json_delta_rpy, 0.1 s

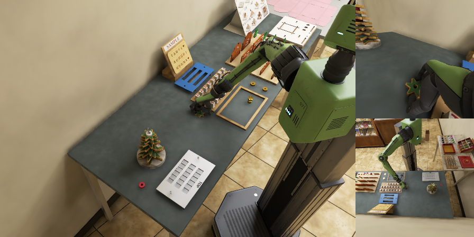R 271 -468 0, 22 37 -90, 86 -52 0, 29, tips 16 17 107, 16 78 108, 6 44 74, -10 40 66. Base. Camera 655 496 1159, -17 -63 -76, -97 25 1

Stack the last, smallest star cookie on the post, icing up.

{"arm": {"position": {"x": 0.3, "y": 0.1, "z": -1.9}, "rotation": {"roll": 0.5, "pitch": -0.1, "yaw": -1.0}, "grip": 0.16, "thumb": {"thumb_x": 1.0, "thumb_y": 8.0, "thumb_z": 0.0}, "index": {"index_x": 1.0, "index_y": -8.0, "index_z": 0.0}}}
